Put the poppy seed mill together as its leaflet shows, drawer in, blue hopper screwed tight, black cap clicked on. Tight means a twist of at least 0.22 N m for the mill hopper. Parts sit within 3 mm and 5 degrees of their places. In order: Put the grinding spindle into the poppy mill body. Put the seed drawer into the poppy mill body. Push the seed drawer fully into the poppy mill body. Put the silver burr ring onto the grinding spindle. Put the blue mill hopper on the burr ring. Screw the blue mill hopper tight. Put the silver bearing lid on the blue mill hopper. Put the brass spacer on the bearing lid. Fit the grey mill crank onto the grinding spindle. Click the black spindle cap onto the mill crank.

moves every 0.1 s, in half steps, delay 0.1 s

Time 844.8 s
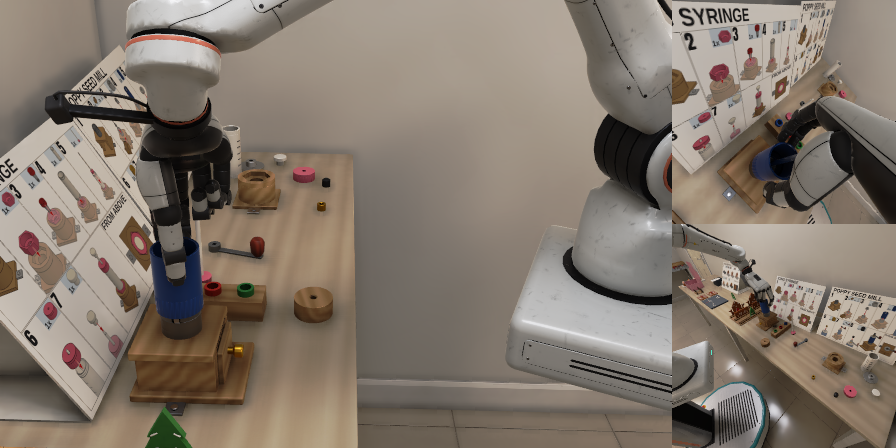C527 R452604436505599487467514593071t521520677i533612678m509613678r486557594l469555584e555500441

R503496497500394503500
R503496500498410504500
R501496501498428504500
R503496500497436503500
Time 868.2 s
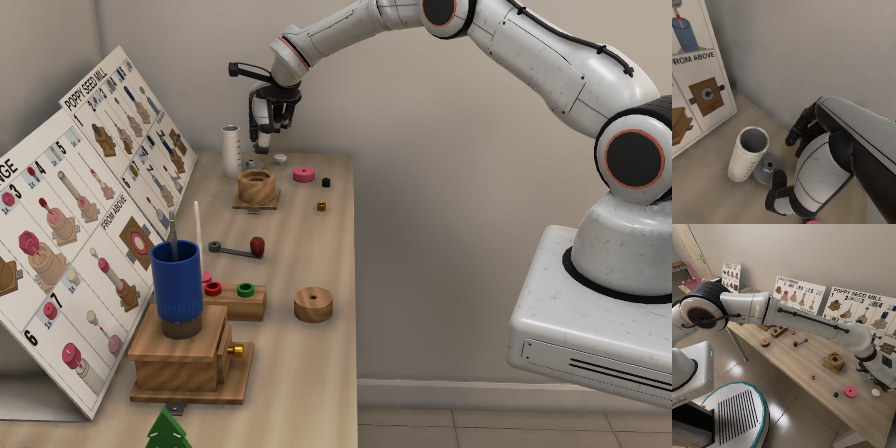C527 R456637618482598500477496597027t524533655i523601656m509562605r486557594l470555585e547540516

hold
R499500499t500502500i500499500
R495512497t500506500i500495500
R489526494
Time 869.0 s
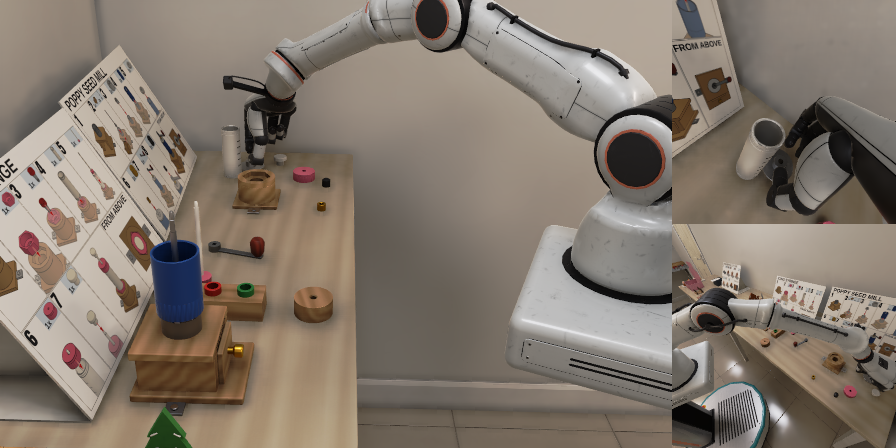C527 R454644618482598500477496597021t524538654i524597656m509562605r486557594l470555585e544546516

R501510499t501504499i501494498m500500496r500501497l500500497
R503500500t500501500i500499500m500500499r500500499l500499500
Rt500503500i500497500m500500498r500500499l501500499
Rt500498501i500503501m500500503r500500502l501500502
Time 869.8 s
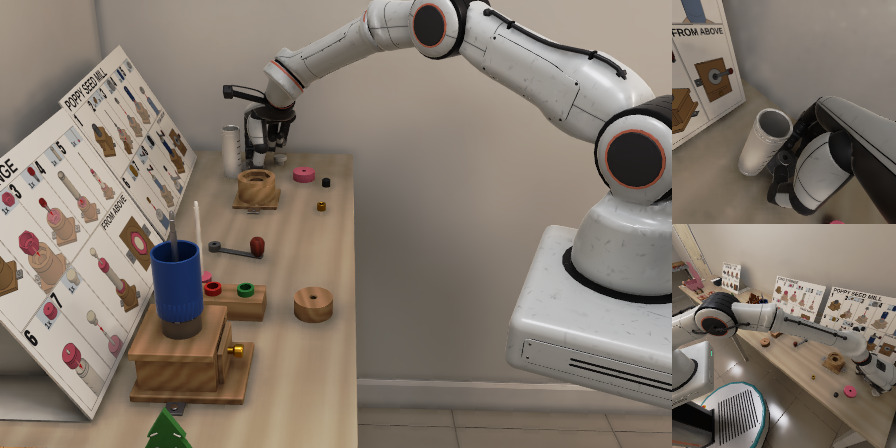C527 R454648618482598500477496597013t524542654i524591657m509562605r486557593l470555584e544548517

Rt500503500i501494499
hold
Rt500497500i500498500
Rt500501499i500497499m500500499r500500499l500500499
Rt501505498i501494497m500500496r500500496l500500497
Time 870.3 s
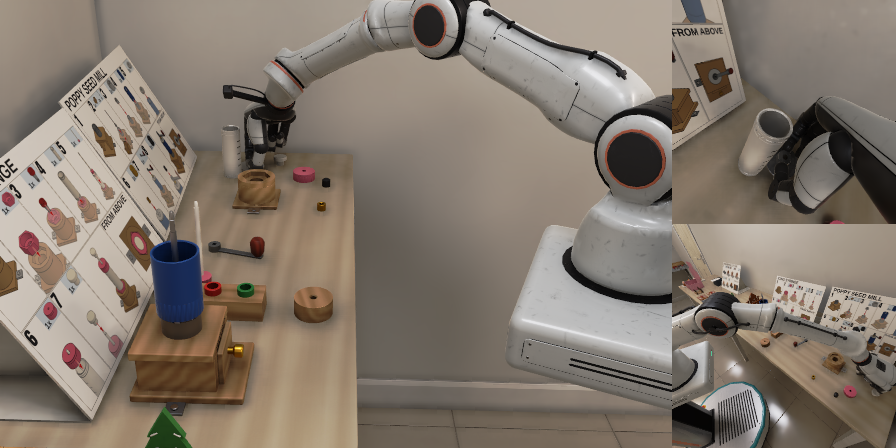C527 R454648618482598500477496597009t524544654i525586657m509562605r486557593l470555584e544548517

Rt501508497i502492496m500500495l501500496
Rm500500495r500500496l501501496
Rt501508498i501492497m500500495r500500496l501501496
Rm500500496r500500496
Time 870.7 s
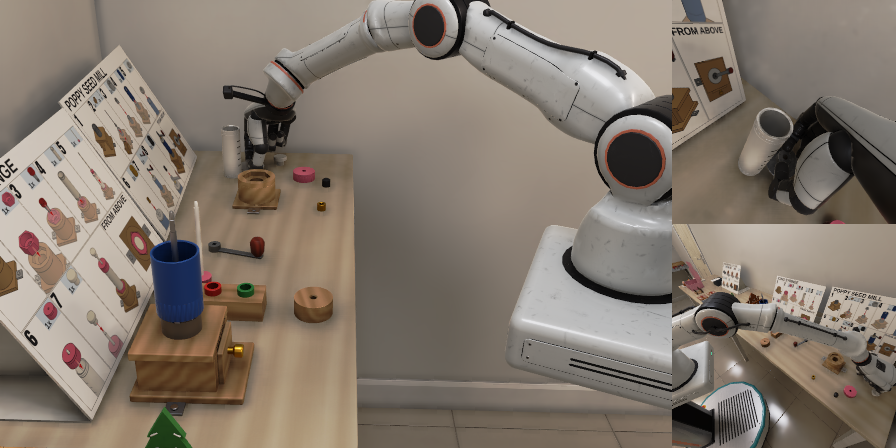C527 R454648618482598500477496597006t525545653i526585656m509562599r486557589l470556580e544548517

Rt501508498i501492497m500500496r500501496l500501497
Rm500500496r500501496l500501497
R501496499m500500496r500501496l500501497
R510488499m500500496r499501496l500501497
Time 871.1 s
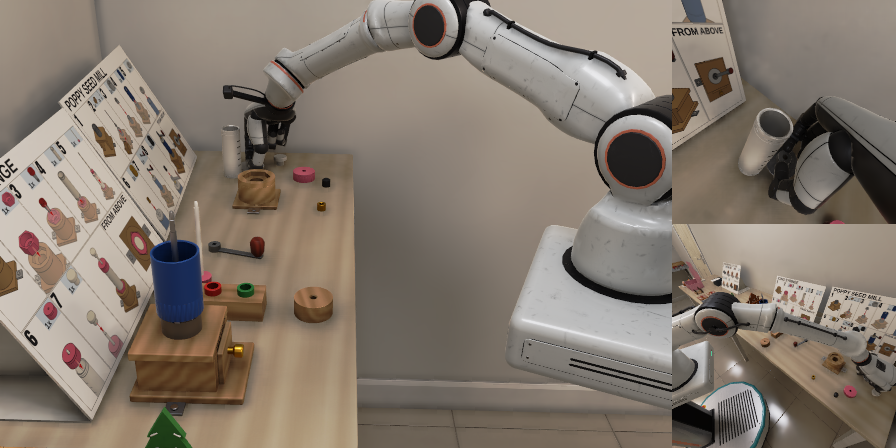C527 R454648618482598500477496597006t525546654i525585656m509562594r486558584l470557576e544548517

R518476500
R527462494m500502498r499502498l500501498
R535454485
R543446470500502500500
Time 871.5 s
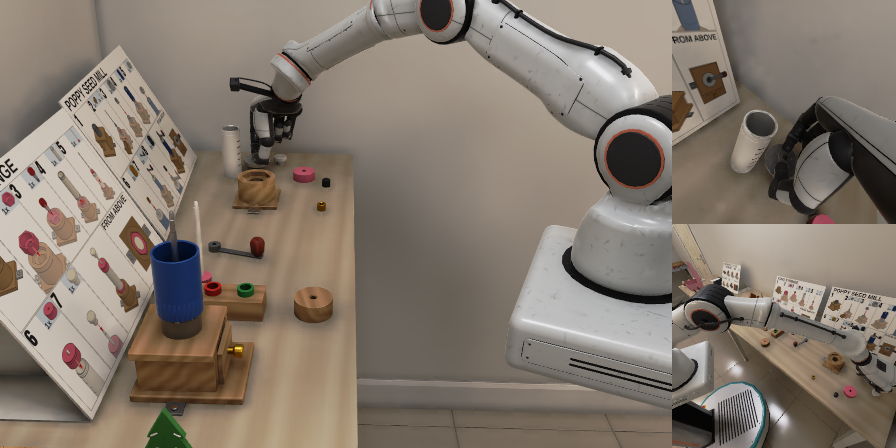C527 R458643617482598500477496597007t525546654i525585656m509563590r486559580l469559573e546542516

R547438450m500501499r500502499
R547432426499502499500
R542430406499504499500
R534432394499506499500
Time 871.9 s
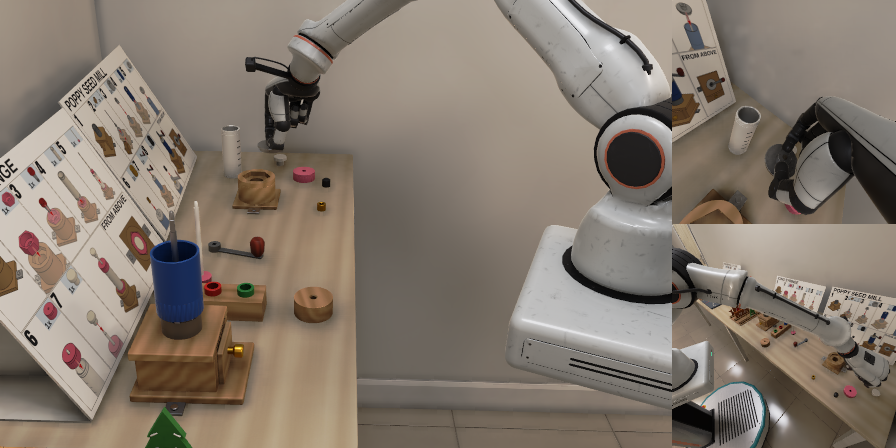C527 R467629605481598501479495598008t525546654i525585656m509564589r486561579l469559572e553522508

R529436385497506497500
R524442382497506497500
R518446382497508497500
R511450380496508496500
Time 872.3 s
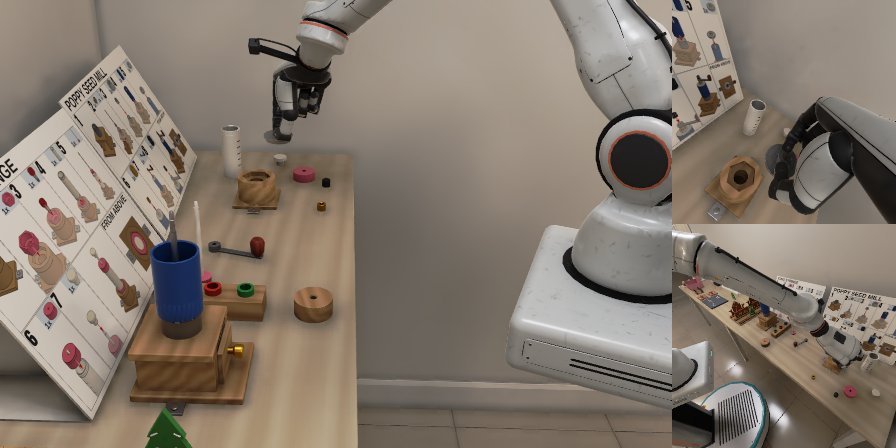C527 R473616581480598503484494599008t525546654i525585656m509564589r486561579l469559572e562504491

R507450379496508496500
R504452376496510498500
R503454377496510498500
R500456377497508497500
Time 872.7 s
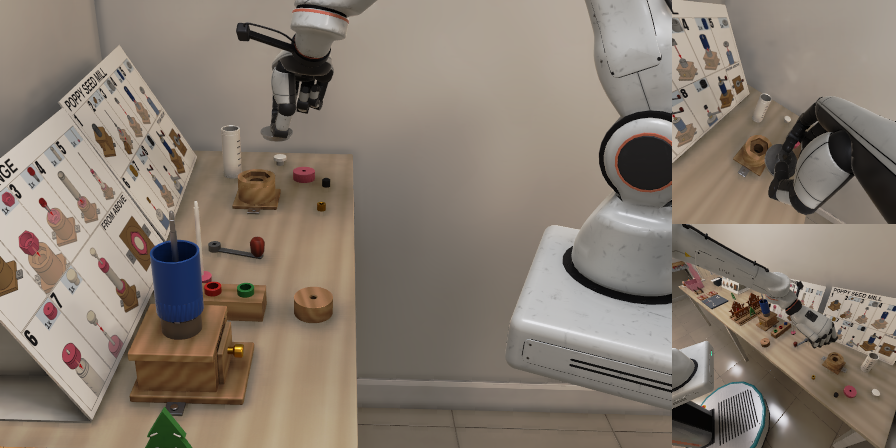C527 R474605555480598504492494600008t525546654i525585656m509564589r486561579l469559572e570494475

R494458376497508497500
R493458375496510498500
R491460376496510498500
R489462376496508498500
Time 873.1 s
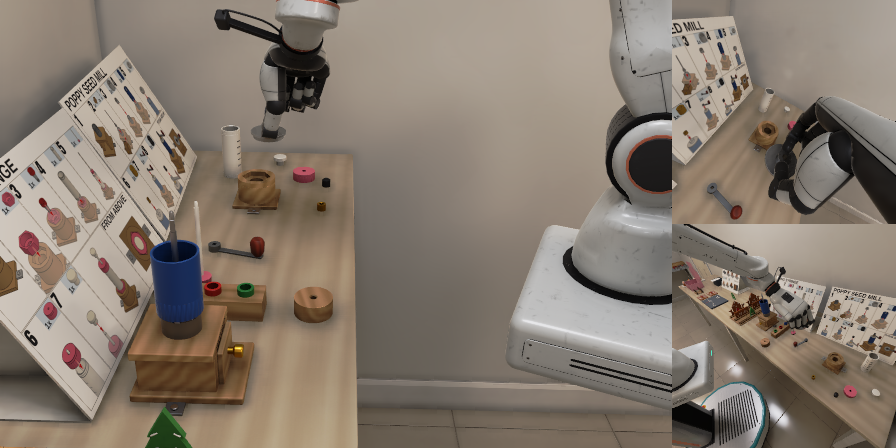C527 R472596528480598506500494600008t525546654i525585656m509564589r486561579l469559572e577489464

R486462373496508498500
R484464374497510497500
R483466376497508497500
R480468373496508498500
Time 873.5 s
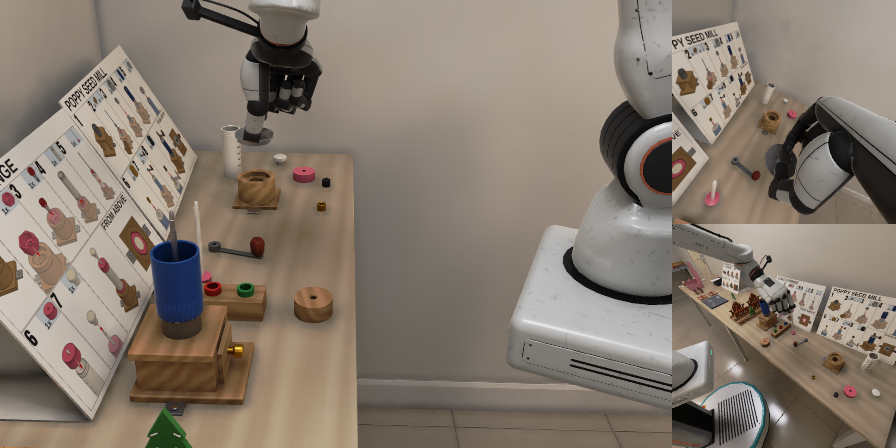C527 R469588501481598507507494600008t525546654i525585656m509564589r486561579l469559572e579488457

R480470373496508498500
R476472374496506498500
R473474371496506498500
R472478372496504498500
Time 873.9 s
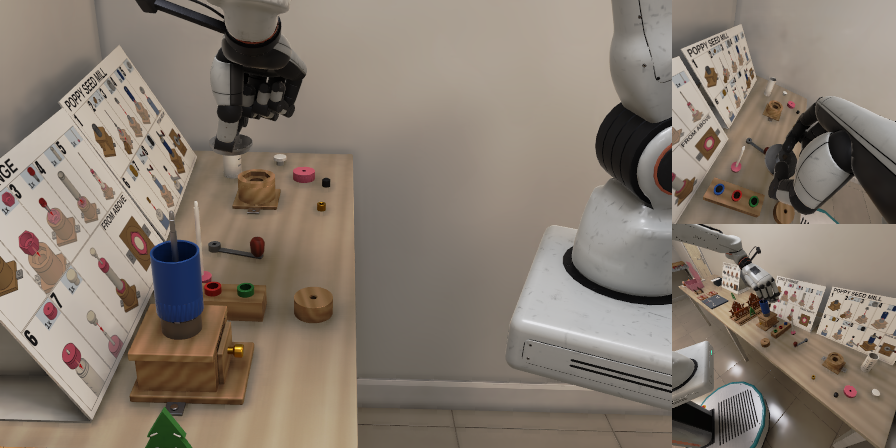C527 R464582474481598508513495599008t525546654i525585656m509564589r486561579l469559572e575489451

R470484377496504498500
R467490382
R468498392497502500500
R472510412
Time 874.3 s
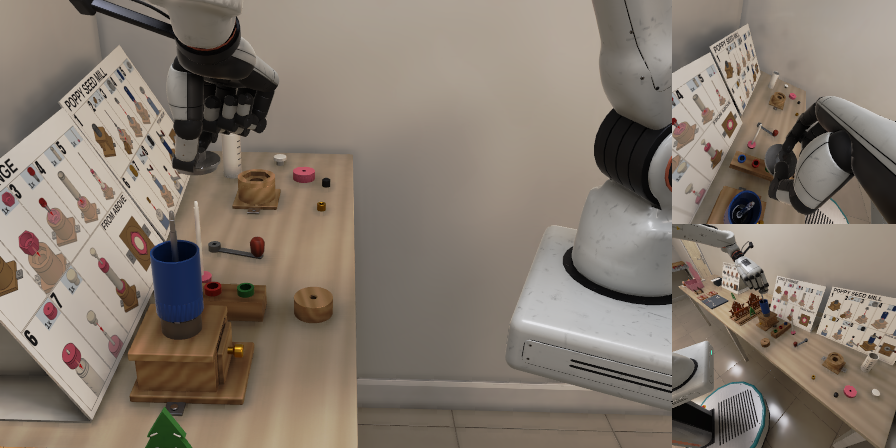C527 R457579448482598508517495599008t525546654i525585656m509564589r486561579l469559572e565494443

R478522436
R486526464
R495524486
R500514497
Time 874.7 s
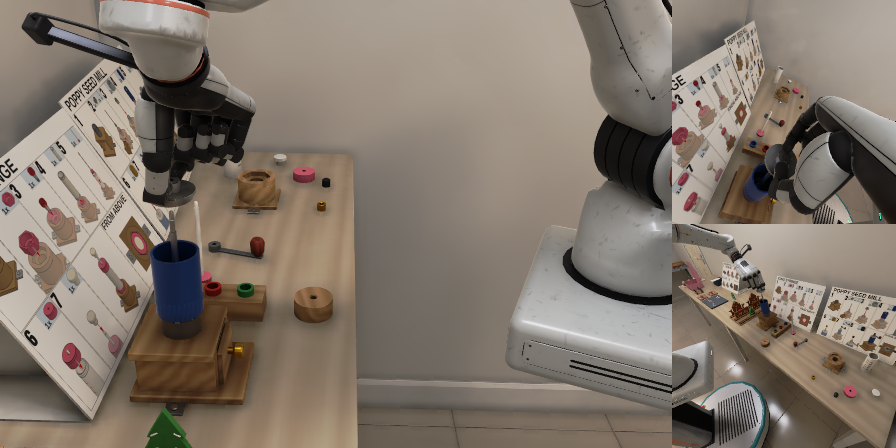C527 R452584436483598508517495598008t525546654i525585656m509564589r486561579l469559572e557500436

hold
hold
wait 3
R503498503
R504498504
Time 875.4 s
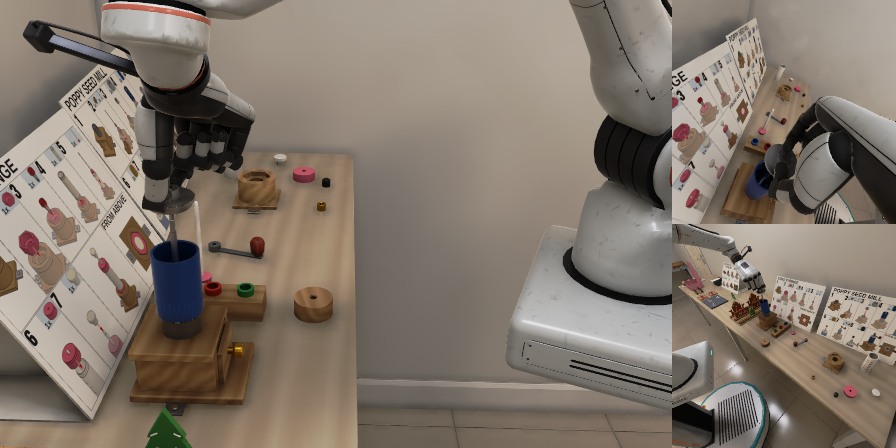C527 R452585436482598507517496599008t525546654i525585656m509564589r486561579l469559572e556500436

hold
hold
hold
R503506500497500497500
R503516500495500497500
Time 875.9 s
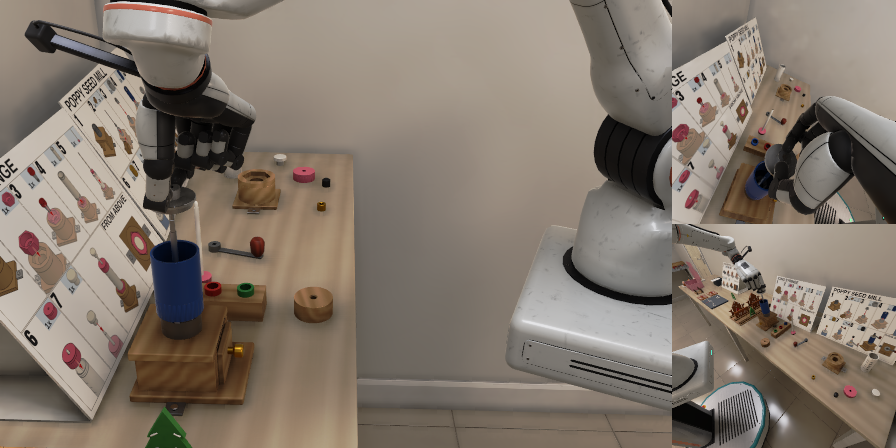C527 R452585436482598507517496599008t525546654i525585656m509564589r486561579l469559572e557500436

R501524501496500498500
R501530501
R501538501
R504544502
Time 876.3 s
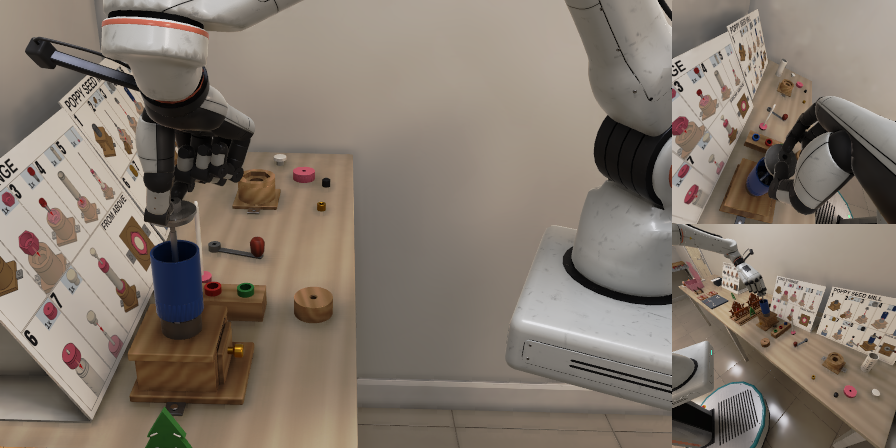C527 R452590436484599504517498599008t525546654i525585656m509564589r486561579l469559572e555501436

R504542502
R503536500
R503526500
R503516500
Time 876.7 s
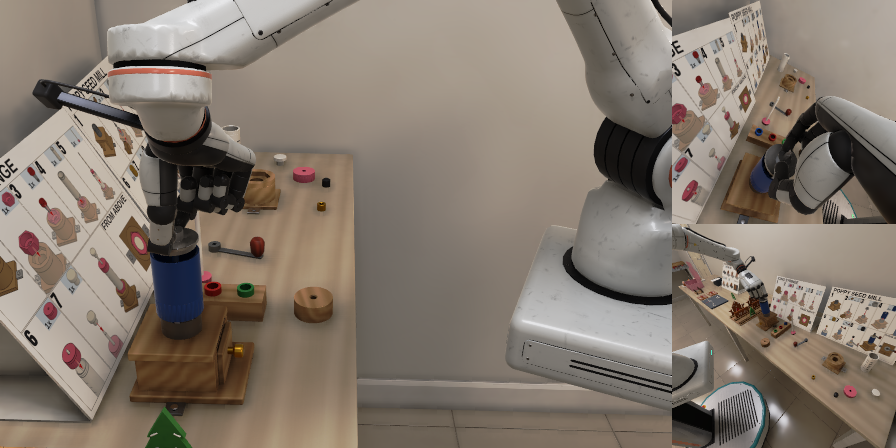C527 R452600436484599504517498599008t525546654i525585656m509564589r486561579l469559572e553503435

R504506502
hold
hold
R501498501t501504498i501496498
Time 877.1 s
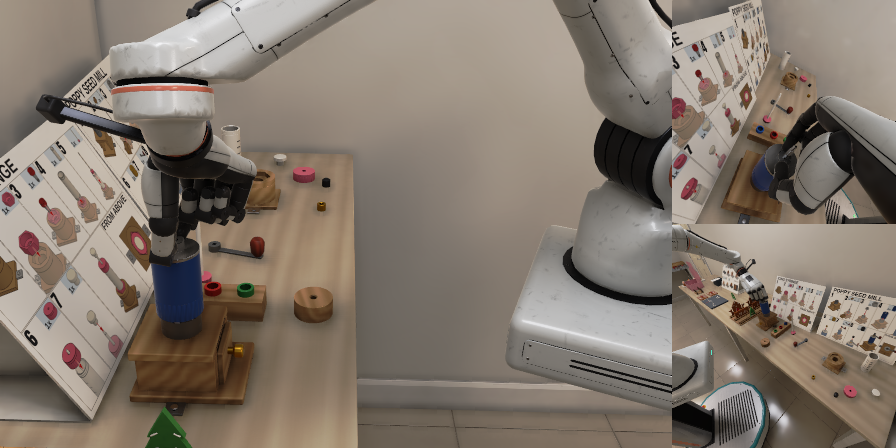C527 R452603436484599504517498599008t525546654i525585656m509564589r486561579l469559572e552503435

R501496501t500500499i500499500
R501494501t500499500i500501500
R501490501t500499500i500502500
R503476500t500498500i500502500
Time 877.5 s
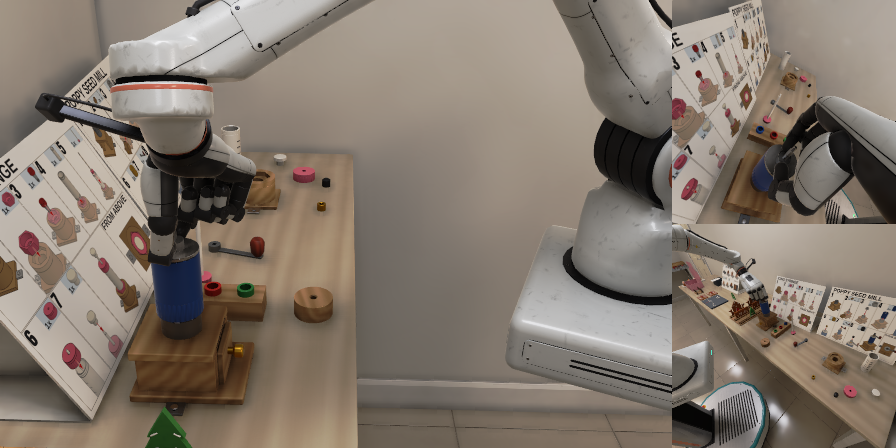C527 R452602436484599504517498599010t525544654i525586657m509564589r486561579l469559572e552503435

R504458502t500497500i500502500
R504438502t500493500i499508499m500498506r500497504l501498504
R504428507t500496500m500497510r500496505l500498505
R509434522i499505500m500497511r500497509l501498508
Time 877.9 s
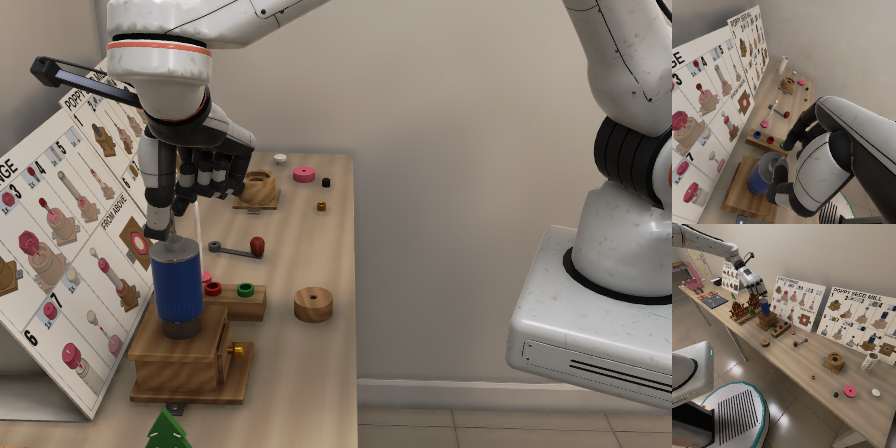C527 R452594436484599504517499599015t525540654i525590657m509564590r486560580l469558573e555501436

R516448542t499500500m500500509r500499507l501499506
R527470572500500497500m500501506r500499505l501500504
R534486598r500500503l500500502
R539504613m500500502r500500503l500500503
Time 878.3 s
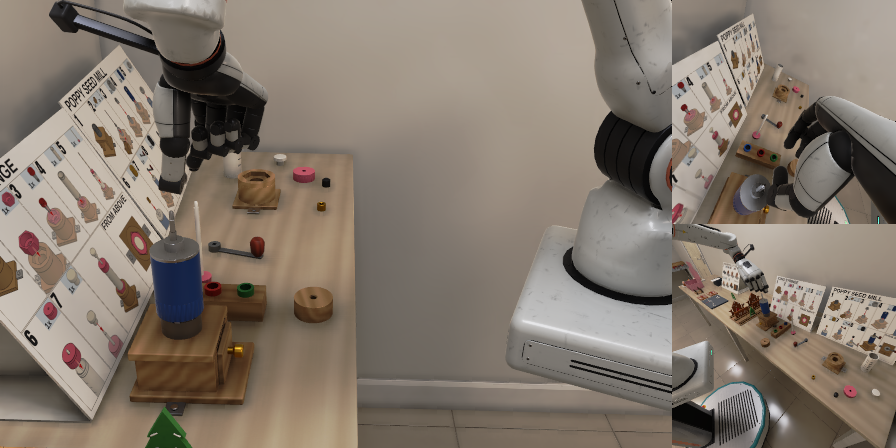C527 R456583448485599504516499599019t524538654i524595657m509562604r486557590l469556581e561497441

R542516616r500500503
R542526616501500499500
R542534616503502497500l501499501
R539538613503502497500
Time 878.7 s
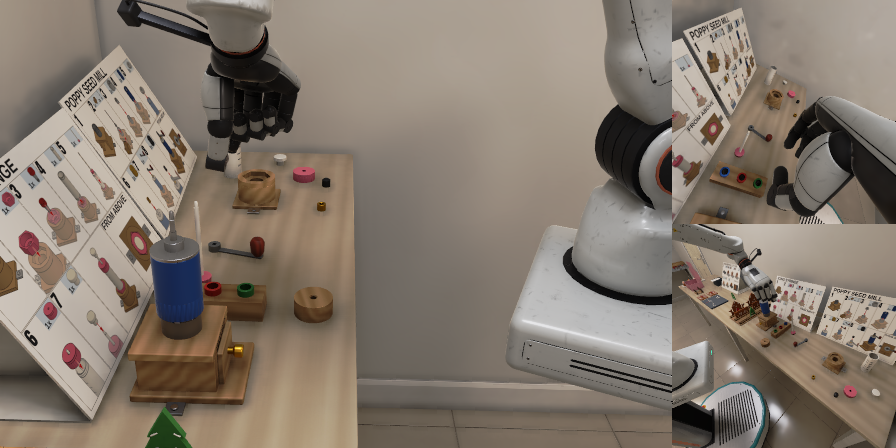C527 R465587473485599503516499599019t524538654i524595657m509562605r486557593l469556584e570491450

R540542614
R540544614503500497500
R540546611
R539548610
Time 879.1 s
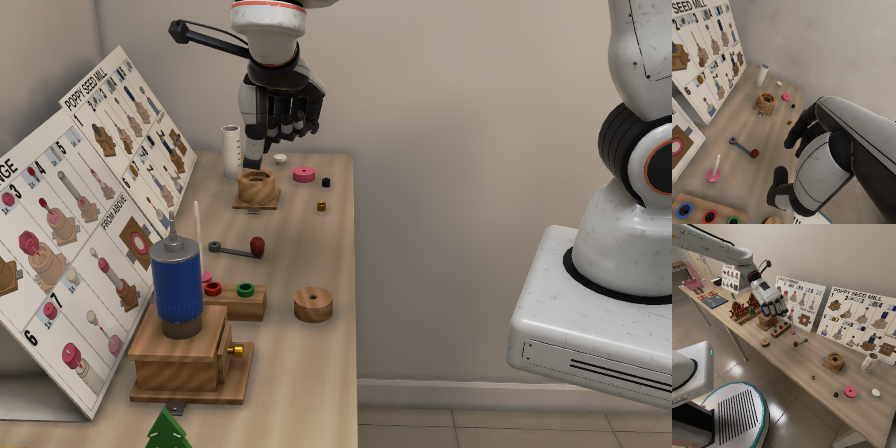C527 R473597497488599504516498599019t524538654i524595657m509562605r486557594l470555585e574490456

R540552611501502499500
R538552608503502497500
R536552607
R538554606
